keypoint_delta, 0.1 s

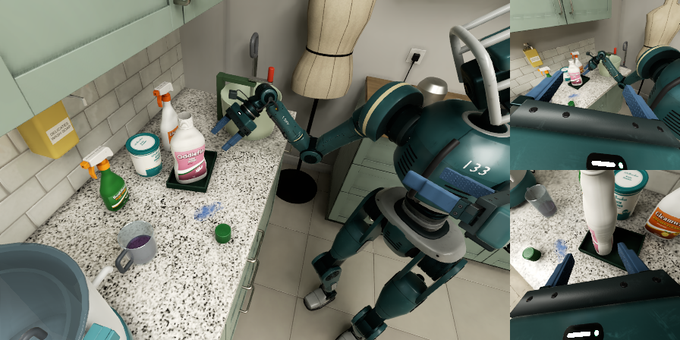R -71 578 739, -68 65 -33, -48 -5 88, 80. L 302 287 301, -49 16 86, 85 30 43, 110. Camera 744, 5 69 72, 100 -8 0

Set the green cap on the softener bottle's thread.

R503461461538550539544542541 L500500500
